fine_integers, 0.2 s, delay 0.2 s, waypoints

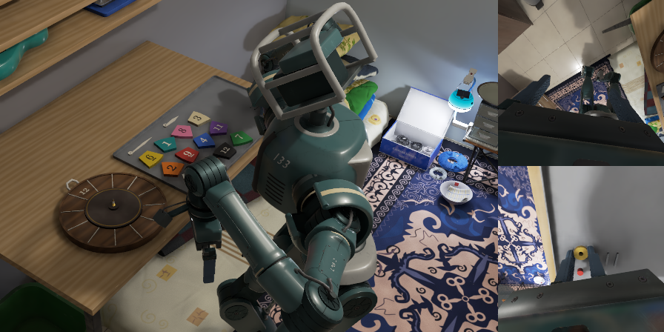R -53 -668 19, -1 -1 -100, 86 -50 0, 25. L 329 259 387, 0 0 -100, 0 -100 0, 110. Base. Camera 495 1154 1412, -20 -73 -65, -98 21 6
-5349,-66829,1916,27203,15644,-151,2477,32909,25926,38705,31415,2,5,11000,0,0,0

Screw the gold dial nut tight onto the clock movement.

-3181,-65378,7784,26488,16782,-154,36,32958,25837,38634,31414,2,4,11000,50,21,-8
